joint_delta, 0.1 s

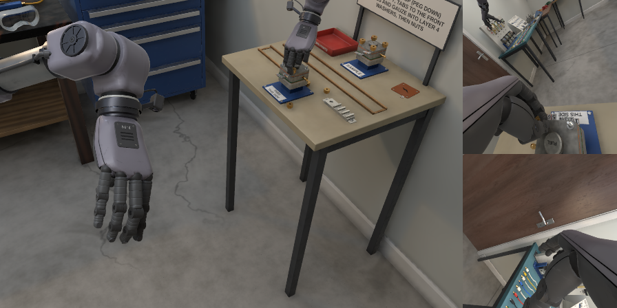R joints -17 26 135 159 94 -157, 337 -368 291, -13 -48 -87, 90 -42 9, 96, tips 15 -12 123, 26 105 124, 5 106 125, -16 106 122, -40 102 103. L joints -12 45 79 85 -78 -107, 258 468 103, -1 -1 -100, -3 100 -1, 3, tips 17 -37 123, 20 -46 120, 5 -64 127, -12 -43 56, -28 -40 51. Torso joints 734. Base. Camera 700 -662 797, -37 65 -66, 86 52 3

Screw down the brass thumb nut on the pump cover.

R503500498500500499500 L496504508508523526502t498501499i500496500m500499499r500500500l500501501 B500500500
